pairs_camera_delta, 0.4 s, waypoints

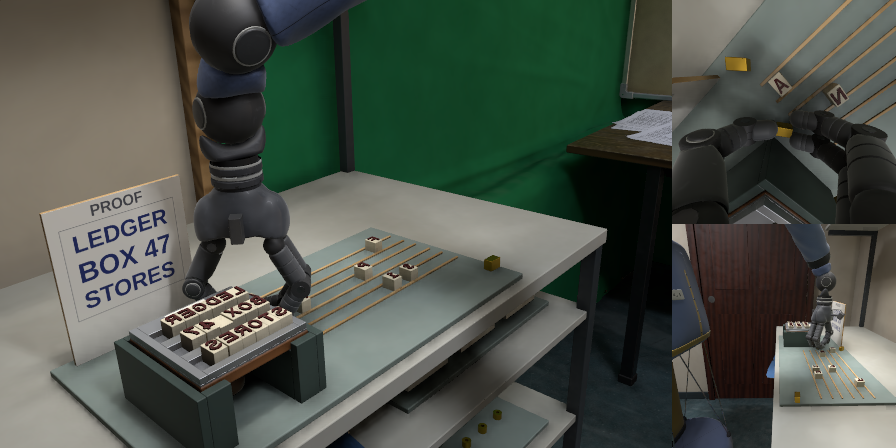R -104 118 800, 5 93 36, 100 -5 -1, 13, tips 0 -19 158, 15 16 159, -15 18 160. Base. Camera 421, -5 -93 -37

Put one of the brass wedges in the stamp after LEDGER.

position x=+0 y=-8 z=-2 grip=-13 thumb thumb_x=+0 thumb_y=+3 thumb_z=-2 index index_x=+0 index_y=-1 index_z=+0 middle middle_x=+0 middle_y=-3 middle_z=-1 | base forward=+0 left=+0 turn_left=+0.0
